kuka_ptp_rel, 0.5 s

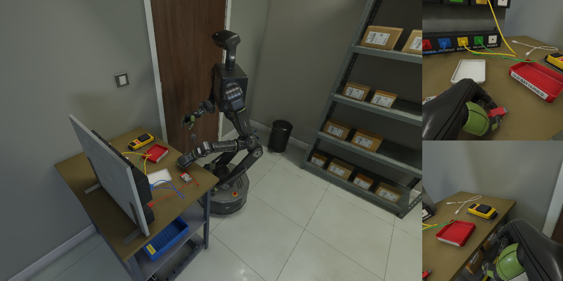R joints 10 4 -72 125 -37 -93 109, 321 95 121, 38 59 -71, 85 -53 1, 19, tips 15 23 124, 15 71 125, 6 43 74, -10 41 66, -21 39 59. L joints -24 13 23 117 40 -50 28, 378 325 13, 36 -52 -78, -83 -56 -1, 3, tips 17 -33 124, 16 -59 125, 6 -44 64, -10 -41 57, -21 -41 52. Torso joints 457. Base. Camera 336 1299 909, -13 -79 -60, -99 14 3

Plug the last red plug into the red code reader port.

R: PTP_REL {A1 -0.04, A2 0.09, A3 -0.02, A4 0.11, A5 -0.03, A6 0.01, A7 0.02}
R: GRIP(18.5)
L: PTP_REL {A1 -0.20, A2 0.28, A3 1.85, A4 4.26, A5 -0.06, A6 -3.03, A7 2.89}
L: GRIP(0.0)
L: SET_thumb({thumb_x -0.3, thumb_y 3.4, thumb_z 1.9})
L: SET_index({index_x -0.5, index_y -3.4, index_z 1.9})
L: SET_middle({middle_x 0.1, middle_y -1.0, middle_z -0.8})
L: SET_ring({ring_x -0.5, ring_y -1.7, ring_z -1.5})
L: SET_little({little_x -0.4, little_y -1.0, little_z -0.8})
